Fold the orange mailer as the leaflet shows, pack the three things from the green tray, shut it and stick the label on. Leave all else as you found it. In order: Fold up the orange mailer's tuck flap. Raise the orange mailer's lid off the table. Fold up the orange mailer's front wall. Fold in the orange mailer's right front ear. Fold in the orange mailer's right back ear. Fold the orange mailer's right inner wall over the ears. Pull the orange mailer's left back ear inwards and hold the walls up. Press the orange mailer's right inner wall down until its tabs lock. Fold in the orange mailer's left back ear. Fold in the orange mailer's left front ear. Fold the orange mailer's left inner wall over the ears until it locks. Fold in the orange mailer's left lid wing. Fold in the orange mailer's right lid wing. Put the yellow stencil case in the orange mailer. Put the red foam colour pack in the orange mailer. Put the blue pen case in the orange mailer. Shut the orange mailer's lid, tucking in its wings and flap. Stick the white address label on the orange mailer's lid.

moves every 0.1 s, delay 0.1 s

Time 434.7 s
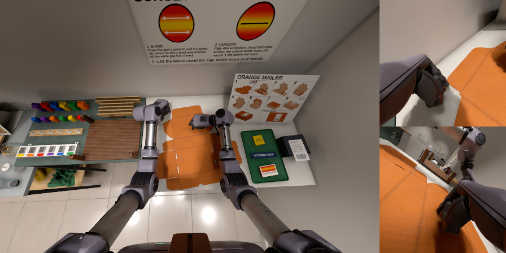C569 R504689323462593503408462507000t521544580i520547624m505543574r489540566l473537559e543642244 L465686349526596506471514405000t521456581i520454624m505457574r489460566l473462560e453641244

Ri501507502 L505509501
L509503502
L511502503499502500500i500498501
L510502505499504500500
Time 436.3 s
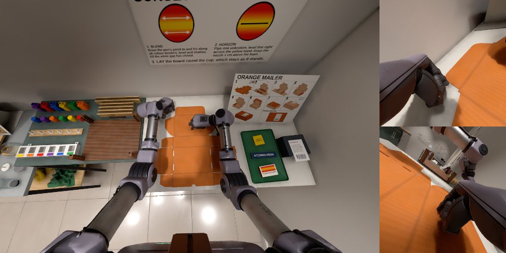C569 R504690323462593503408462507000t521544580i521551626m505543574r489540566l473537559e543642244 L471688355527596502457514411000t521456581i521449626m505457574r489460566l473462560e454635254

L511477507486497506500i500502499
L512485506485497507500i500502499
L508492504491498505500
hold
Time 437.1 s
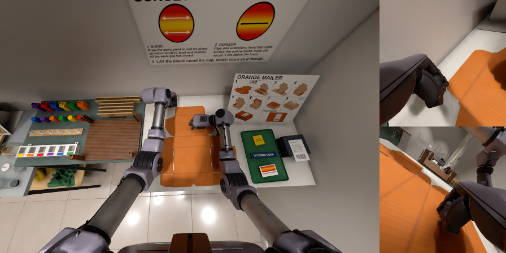C569 R504690323462593503408462507000t521544580i521549625m505543574r489540566l473537559e543642244 L475680357518597484461492408000t521456581i520453624m505457574r489460566l473462560e460627263

Lt498508529i502473505
Lt496533542i504459503
Lt495551532i504454497
Lt497545513i503468495
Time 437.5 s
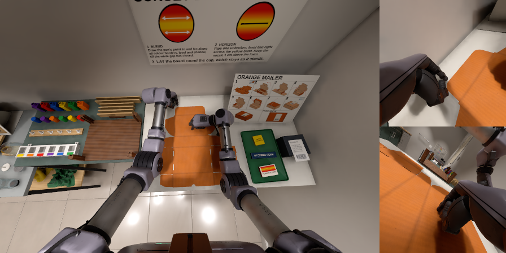C568 R504690323462593503408462507000t521544580i521550625m505543574r489540566l473537559e543642244 L475680357518597484461492408008t519465610i523427629m505457574r489460566l473462560e460627263

Lt499527500
hold
Lt500504499
hold
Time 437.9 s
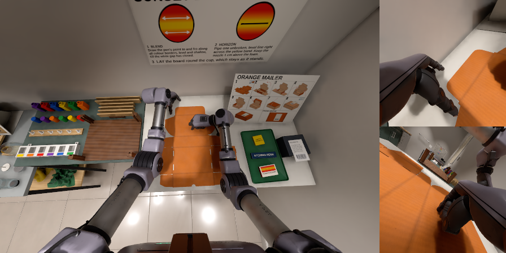C568 R504690323462593503408462507000t521544580i521550625m505543574r489540566l473537559e543642244 L475680357518597484461492408069t515512623i525399626m505457574r489460566l473462560e460627263

R500503499 L500501500499500500500t500498501i500501500
R500505499 L499501500498499501500t500494502i500504500
R498507498 L498501501t499491501i499506499
R495507498 L498502501499499501500t500489501i500505499
R491507498 L497502501498499501500t500490498i500503498
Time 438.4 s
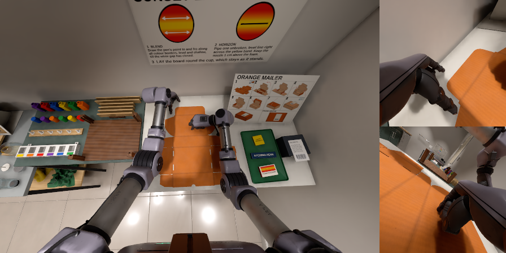C568 R504690323462592503408462507000t521544580i521549625m505543574r489540566l473537559e543642244 L475680358517597483462490408057t515504625i525407627m505457574r489460566l473462560e460626264

R489507498i501506502 L497502501498499501500t500490494i500504497
R488507498i501508502 L497502502498499501500t500490490i500507493
R488508497 L497502501498499501500t500490487i499509489
R490509497i501508502 L497502501498499501500t500496493i500508488
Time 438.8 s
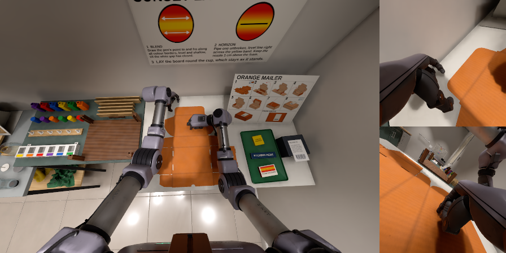C568 R501689323462593503408462507000t521544580i520546624m505543574r489540566l473537559e541642244 L474681358516597480464487408042t515492619i524414623m505457574r489460566l473462560e459625266

R495510496i501509502 L497503500498499501500t500497493i500504493
R498513496 L497503501498499501500t500498499i500501500
R499515496i501510503 L497504501498499501500t500491498i499507500m500500498r500500498l500500498
R499516496i501511503 L497505500t500499500i500501500m500499500r500500499l500501500
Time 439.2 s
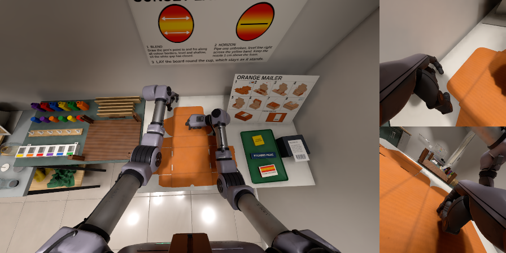C568 R499690323462592503408462507000t521544580i520546624m505543574r489540566l473537559e540641244 L473682359515596477465484408031t516485610i524421613m505457574r489460566l473462560e458622268

R499516496i501512503 L497506499499499501500t500495499i500505498m500500499r500500499l500500499
Ri501512503 L498507499t500504499i500497497m500500501r500500501l500500501
L498506500t500503499
Ri501511503 L498507499
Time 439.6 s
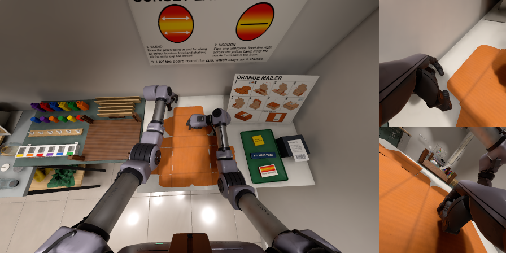C568 R500690323462592503408461506000t521544580i521549625m505543574r489540566l473537559e540641244 L473685359515596476466482407025t516481609i523425611m505456573r489460565l473462559e458621269

L498506499
L498505498
Ri501508502 L498503498
Ri501507501
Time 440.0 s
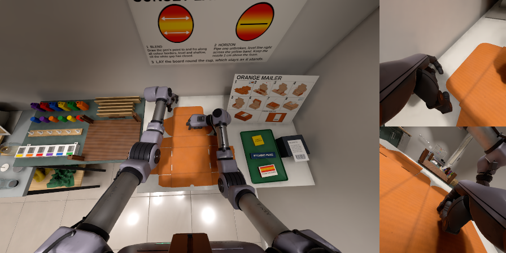C568 R501690323461592503408461506000t521544580i521551626m505543574r489540566l473537559e541641244 L473687359515596477466483407030t516484608i524422610m505456574r489460566l473462560e458621270

hold
Ri501508502
L498500499
Ri501510502 L499501499
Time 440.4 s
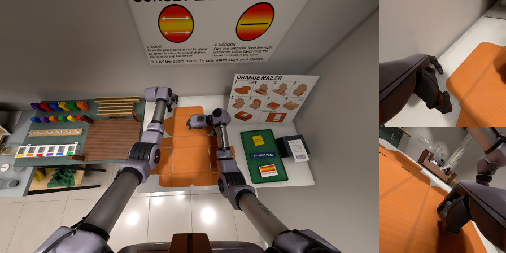C568 R500690323461592503408461506000t521544580i521549625m505543574r489540566l473537559e541641244 L473687359515596477466483407030t516484608i524422610m505456574r489460566l473462560e458621270

L502504499
L505508499
L504513498
L501517496
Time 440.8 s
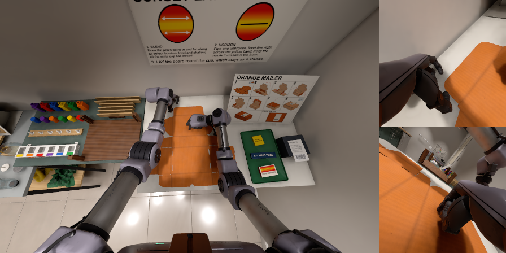C568 R500690323461592503408461506000t521544580i521549625m505544574r489540566l473537559e541641244 L475690359515596476466482407030t516484608i524422610m505456574r489460566l473462560e459619271

Ri501510502 L499513494
L498505493
L498504491
Ri501511502 L498504490
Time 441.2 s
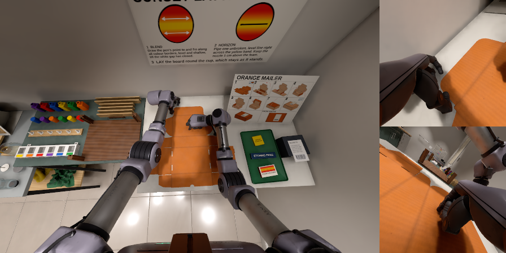C568 R501689323461592503408461506000t521544580i521549625m505543574r489540566l473537559e542641245 L476692358515596477467483407030t516484608i524423609m505456574r489460566l473462560e460620269

L498504490
L498504490i500500502
L498504490
L499504489
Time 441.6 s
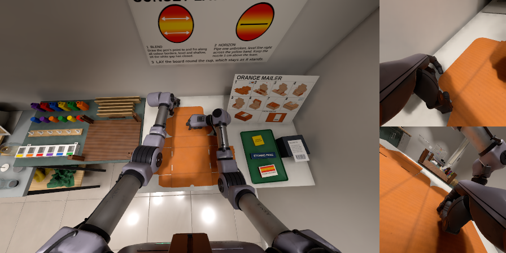C568 R501689323461592502408461506000t521544580i521549625m505543574r489540566l473537559e542641245 L476692357515596478467484407030t516484608i524422609m505456574r489460566l473462560e460623267

L499505489
hold
L500506492i500505500
Ri501512503 Li499506500
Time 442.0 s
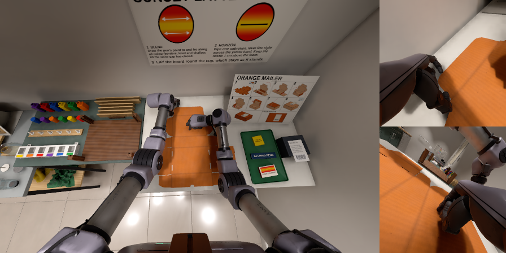C568 R501689323461592502408461506000t521544580i521549625m505543574r489540566l473537559e542641245 L475692356515596478468484407032t516484608i524419610m505456574r489460566l473462560e461625265

Li499507500
L500505492
Ri501511502 L500503492i499508500
L500502491i499509500
L500502492i499510499
L501502493i499511498
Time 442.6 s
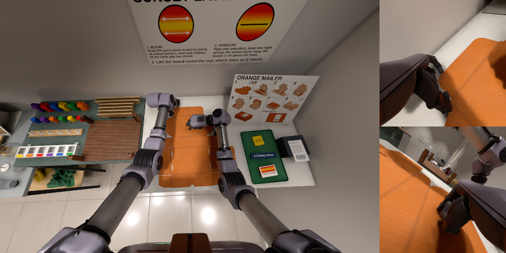C568 R501689323461592502408461506000t521544580i521550625m505543574r489540566l473537559e542641245 L475691355515596478468484407033t516484608i524417612m505456574r489460566l473462560e461625265

L501501493i499512497
L501499492i499513496
L501498491i499513496
L501497490i499514496
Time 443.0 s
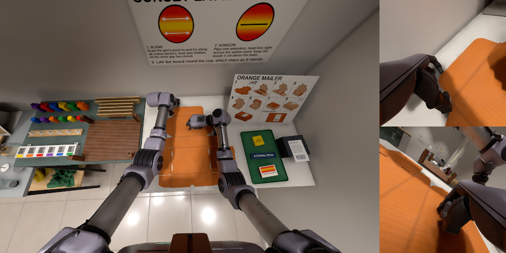C568 R501689323461592502408461506000t521544580i521550625m505543574r489540566l473537559e542641245 L475689355515596478468484407032t516484608i524419611m505456574r489460566l473462560e461625264

L500497489i499514496
L500496488i499515495
L501495487
L501494486i499516495
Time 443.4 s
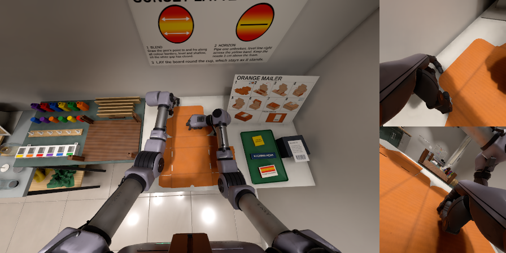C568 R501689323461592502408461506000t521544580i521550625m505543574r489540566l473537559e542641244 L475685354515596478468484407031t516484608i524420610m505456574r489460566l473462560e462627262

L500494484
L500495482i499514496
L499498481
L498500480498501501500i499510498
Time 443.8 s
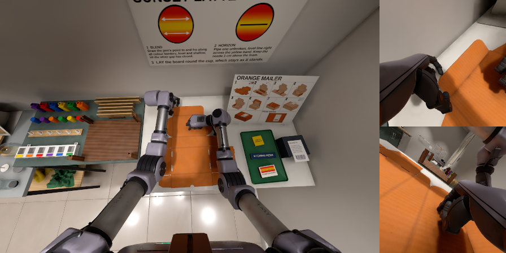C568 R501689323461592502408461506000t521544580i521550626m505543574r489540566l473537559e542641245 L476680351516596478468484407028t516485608i523428606m505456574r489460566l473462560e464630258

L497502480i499507500
L498499488i501494503
Li501489504
Li501490503
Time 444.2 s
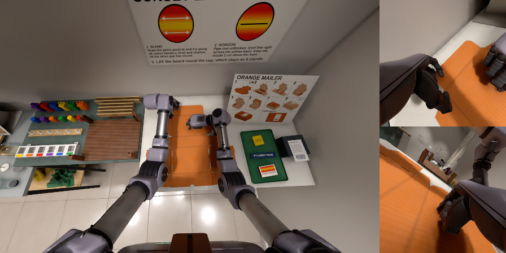C568 R500690323461592503408461506000t521544580i521550625m505543574r489540566l473537559e541641244 L476681346514596477467483407026t516485608i523430608m505456574r489460566l473462560e464633255

hold
hold
Ri501510502 Li500499500
L497501499
hold
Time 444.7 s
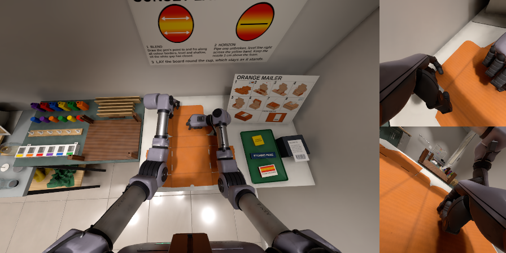C568 R500690323461592503408461506000t521544580i521550625m505544574r489540566l473537559e541641244 L476681346514596477467482407030t516485608i524423610m505456574r489460566l473462560e464633255

L497501498
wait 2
Ri501509502
L497499505
L496498518
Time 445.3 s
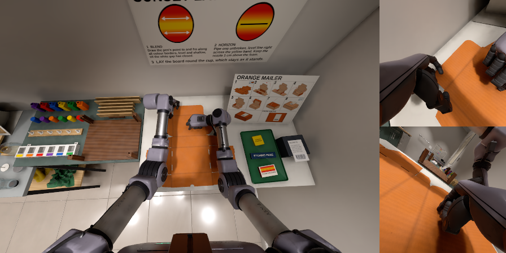C568 R500690323461592503408461506000t521544580i521550625m505543574r489540566l473537559e541641244 L475681346514596477467482407030t516485608i524423610m505456574r489460566l473462560e463633255

L496502528
L496513530
L496523521
L497528508
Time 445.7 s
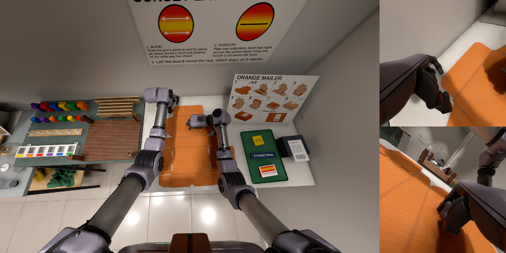C568 R500690323461592503408461506000t521544580i521550625m505543574r489540566l473537559e541641244 L474684357514596476466482408030t516485608i524422610m505456574r489460566l473462560e459622268

L498524494
L499513484
L498499479500500498500
L495484477500500494500
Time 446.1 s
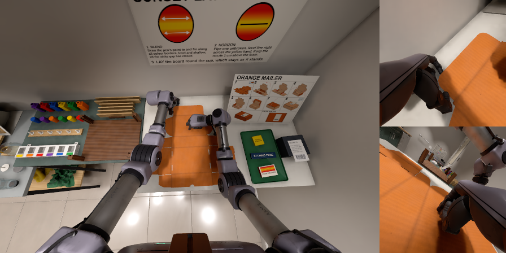C568 R500690323461592503408461506000t521544580i521550625m505544574r489540566l473537559e541641244 L474692355515596476467482407030t516485608i524422610m505456574r489460566l473462560e459626264

L492477475501501491500
L491480471501503490500
L493488467502503489500i500503499
L496498465503502489500i500505499
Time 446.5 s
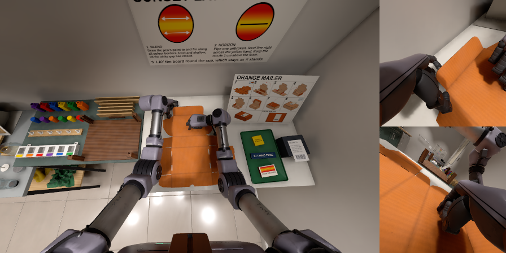C568 R501689324461592503408461506000t521544580i521551626m505544574r489540566l473537559e542641245 L473683346525594478464488407032t516485608i524419610m505456574r489460566l473462560e458634254

Ri501507501 L499508463504501491500i499507499
L499518465505501494500
Ri501506501 L499520473504500496500i499509498
Ri500505501 L499513484
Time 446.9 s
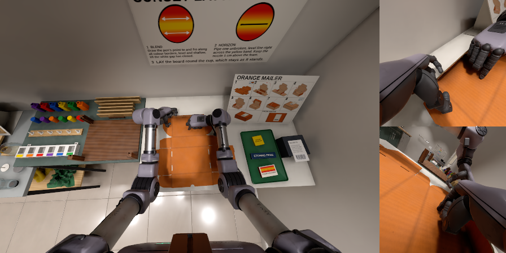C568 R501689323461592503408461506000t521544580i521552626m505543574r489540566l473537559e542641245 L474685333536592484462499408032t516485608i524419610m505456574r489460566l473462560e456643238

L498501499499501500500i499507498
L498490513496501502500
Ri500505501 L497485523494500504500i500503500
Ri500504501 L497487529494500507500i500500501
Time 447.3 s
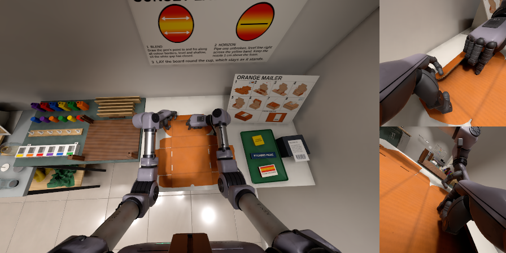C568 R500690323461592503408461507000t521544580i521551626m505543574r489540566l473537559e541641244 L473686332537592484461499408028t516485608i523427608m505456574r489460566l473462560e454644238

L498493525495500507500i500499501
L499497513i500498501
L498500501499500502500i500497501
Ri500504501 L498501497500500501500i500497501
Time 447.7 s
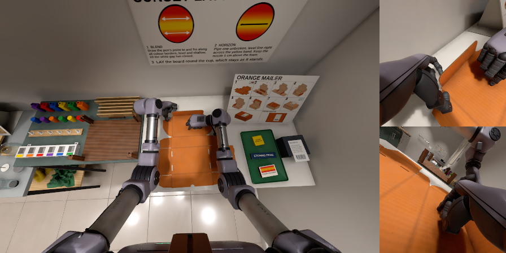C568 R501689323461592503408461506000t521544580i521551626m505543574r489540566l473537559e542641245 L473681342530593477462490408029t516485608i523426609m505456574r489460566l473462560e456637251

hold
Ri500503501 Li500498500
hold
Ri500502500 L500501498
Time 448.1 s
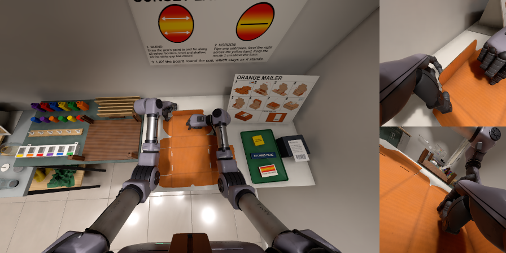C568 R500690323461592503408461506000t521544580i521551626m505543574r489540566l473537559e541641244 L472682342529593477461490408030t516485608i524422610m505456574r489460566l473462560e455637251

Ri500500499
hold
Ri500502500 Li500501500
hold
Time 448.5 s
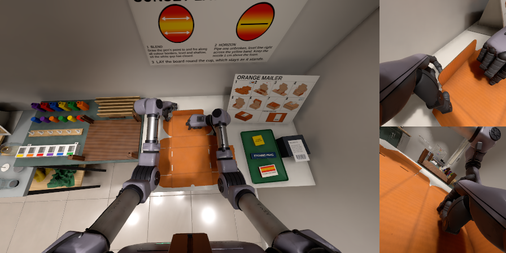C568 R500690323461592503408461507000t521544580i521550625m505543574r489540566l473537559e541641244 L472682342529593477461490408031t516485608i524421610m505456574r489460566l473462560e456637251

R500514496 L500501499500499500500t500499500
R504502498500497498500 L501501501502496497500t500495500
R511488498500495498500 L502502503504492493500t500492500
R521479490500496498500 L504502504506490492500t500490500
R531479479500498497500i500499500 L505502505506490492500t500490500
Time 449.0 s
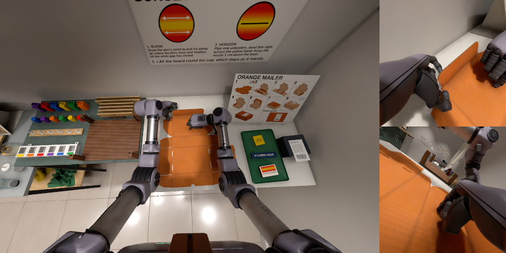C568 R502688323462592501408462503000t521544580i521549625m505543574r489540566l473537559e542641245 L473682343535592482467494406026t516480608i524422610m505456574r489460566l473462560e455638249

R536487470500499497500i500499500 L505502505506490491500t500492500
R536492468500500498500 L504503505506490492500
R536496469499500497500 L502502503504493495500t500497500
R536498469499500497500 L501501502t500498500
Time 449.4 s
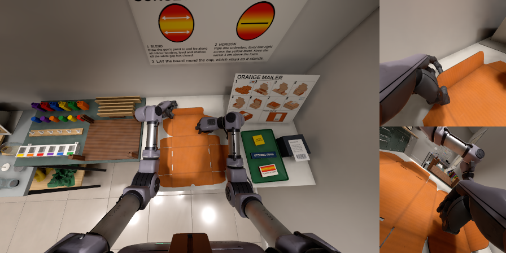C569 R516681312466594501406466502000t521544580i520547625m505543574r489540566l473537559e550647234 L475683346547588496481506402016t516470609i524422610m505456574r489460566l473462560e455641244

R534500468499500498500 Lt500503500i500501500
R534502467499499498500 Lt500506499i500505499m500500499r500500499l500500499
R534503465499499498500 Lt500506500i500503500m500500501r500500501l500501500
R533503465500500498500 L501501499t500501500i500505500m500500501r500500501l500500501
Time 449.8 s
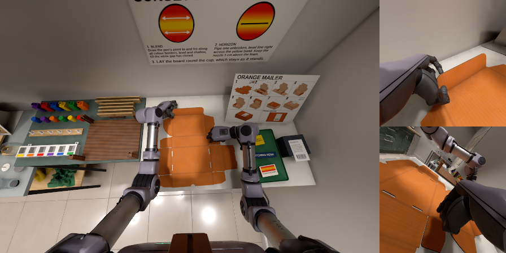C569 R533681296470595501405470502000t521544580i520547625m505543574r489540566l473537559e570649217 L476683346549587498483507402017t516472608i523425609m505456574r489460566l473462559e456642243

R532504465500500498500 Li500506500r500500501l500500501
R532506465 Lt500498500i499509500
R528512470499500499500 Li500502500m500500499r500500499
R523519474 Li500497500
